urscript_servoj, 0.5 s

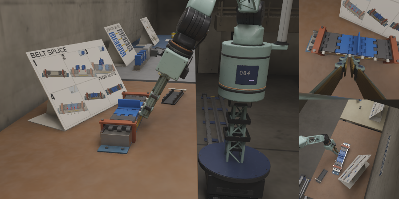R joints 20 59 77 141 -42 99, 911 -480 61, 0 -44 -90, -100 1 0, 8. Torso joints 221. Base. Camera 1860 -328 433, -94 -14 -32, -15 99 0
servoj([0.3577, 1.0262, 1.3362, 2.4667, -0.7290, 1.7207])
rq_move(243)
set_torso([0.221])
set_base([0.000, 0.000, 0.0000])

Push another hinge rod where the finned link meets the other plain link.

servoj([0.3604, 1.0267, 1.3300, 2.4816, -0.7325, 1.7047])
rq_move(221)
set_base([0.000, 0.000, -0.0005])
